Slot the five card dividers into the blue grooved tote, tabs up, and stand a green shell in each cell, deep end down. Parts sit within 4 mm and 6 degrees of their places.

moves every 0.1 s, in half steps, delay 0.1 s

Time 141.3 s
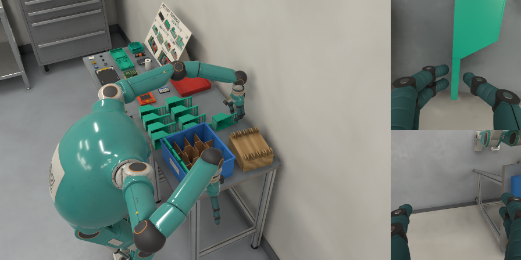C544 R513789459500600501466499594126t500425646i512574647m488574647e468748401 L553841629500600500450500586020t500519646i512482647m488482646e479768626

L499524502
L500512500
hold
hold
L499500502
hold
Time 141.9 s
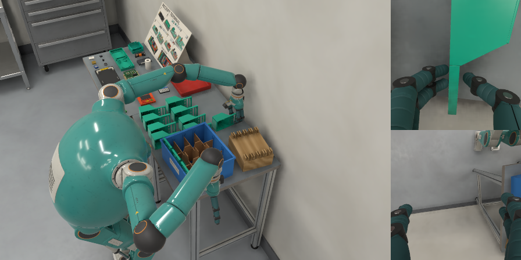C544 R513789459500600501466499594126t500425646i512574647m488574647e468748401 L553845629500600500450500586020t500519646i512482647m488482646e479772626

hold
Lt500495500i500504500m500503501
Lt500494500i500505500m500504501
Lt500494500i500505500m500505500
Lt500494500i500505500m500506500
Lt500494500i500505500m500506500
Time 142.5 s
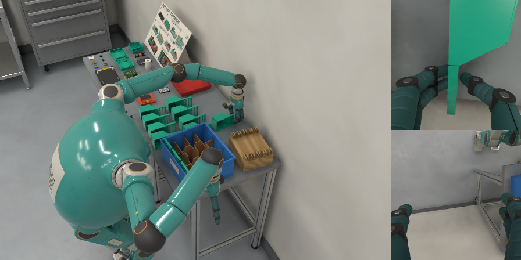C544 R513789459500600501466499594126t500425646i512574647m488574647e468748401 L553845629500600500450500586011t500514646i512486647m488485647e479772626

Lt500494500i500505500m500506500
Lt500494500i500505500m500503500
Lt500500499i500505500m500501499
Lt500498499i500501500m500503499
Li500500499
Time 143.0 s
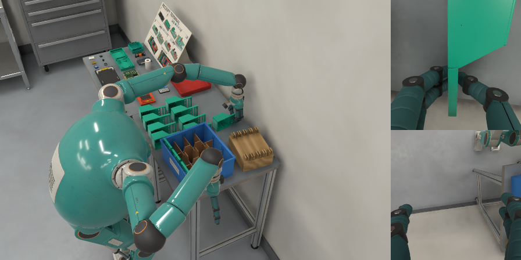C544 R513789459500600501466499594126t500425646i512574647m488574647e468748401 L553845629500600500450500586000t500509646i512492647m488490647e479772626

L500498500
L500492500
L500480500m500501499
L500460500i500501500
L501444498
L501432498
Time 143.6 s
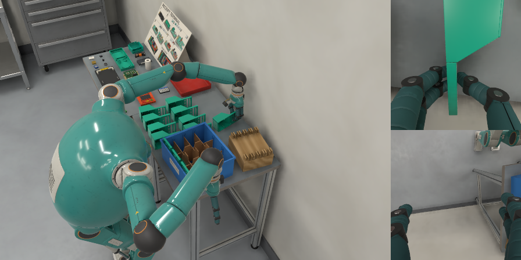C544 R513789459500600501466499594126t500425646i512574647m488574647e468748401 L553841629500600500450500586000t500508646i512491647m488492646e479769627

L496430498502500501500e494458499
L491430496505500503500e496452496
L487430491508500506500e494452490
L482434487512500508500
L482436487512502508500
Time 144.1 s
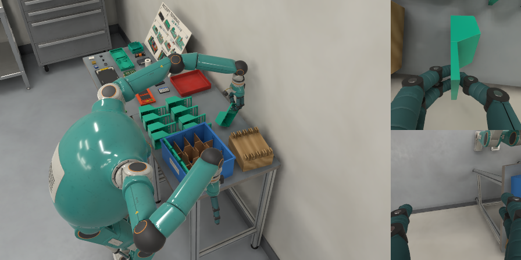C544 R513789459500600501466499594126t500425646i512574647m488574647e468748401 L551822628498600504449496586000t500508646i512491647m488492646e477758626

L488454492508502506500m500501500
L493472496504500504500
L498488499
hold
hold
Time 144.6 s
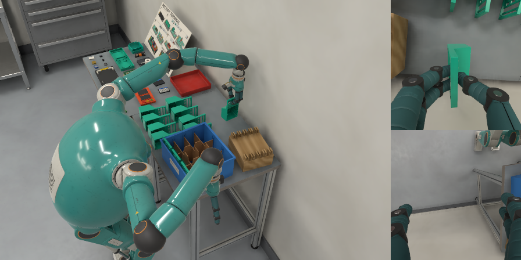C544 R513789459500600501466499594126t500425646i512574647m488574647e468748401 L548811627494599510450488586000t500507646i512491647m488492646e477752624

hold
L500486500t500497499i500502499m500502499
L498468499t500494497i500504498m500504498
L496442494501504498500t500495498
L491422487499510497500t500495497i500504498m500504498
